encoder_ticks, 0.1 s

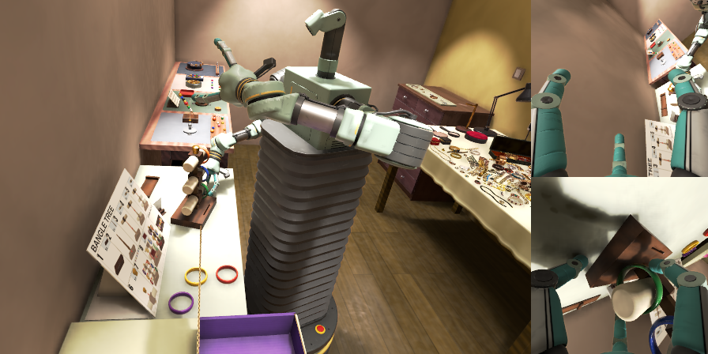R joints -25 40 1 111 78 -52 -45, 347 -299 55, 53 46 -71, 32 67 67, 94, tips 0 -58 147, 44 30 147, -45 28 147. L joints 120 61 -106 106 -9 55 154, 445 120 668, 1 -100 -7, -92 2 -40, 142, tips 0 82 147, 71 -41 147, -71 -41 147. Torso joints 479. Base. Camera 768 931 890, -45 -74 -49, -88 46 11
1767,2498,2055,3309,2930,1455,1538,94,0,-58,147,44,30,147,-45,28,147,3415,2744,838,3250,1942,2672,3799,142,0,82,147,71,-41,147,-71,-41,147,479,0,0,2048

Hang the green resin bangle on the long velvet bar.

1767,2498,2055,3309,2930,1455,1538,95,0,-58,147,47,28,147,-47,28,147,3415,2744,838,3250,1942,2672,3799,142,0,82,147,71,-41,147,-71,-41,147,479,0,0,2048
